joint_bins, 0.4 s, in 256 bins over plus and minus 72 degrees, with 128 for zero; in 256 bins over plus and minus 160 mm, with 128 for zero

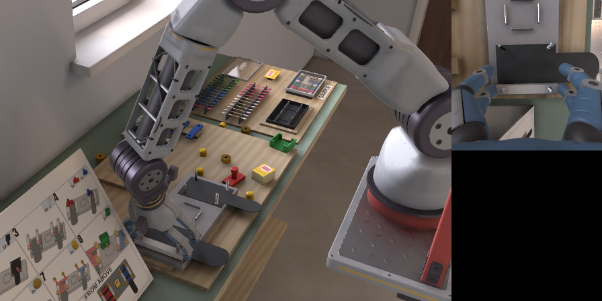R joints -33 49 111 -32 36 -118, 687 185 57, 0 -37 -93, -100 0 0, 102, tips 18 -59 147, 18 59 147, -18 60 146, -18 -60 146. Torso joints 462. Camera 245 1003 899, 30 -77 -56, -91 -40 6

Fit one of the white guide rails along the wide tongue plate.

128 128 128 128 128 128 255 128 121 128 128 135 128 128 140 133 128 116 133 128
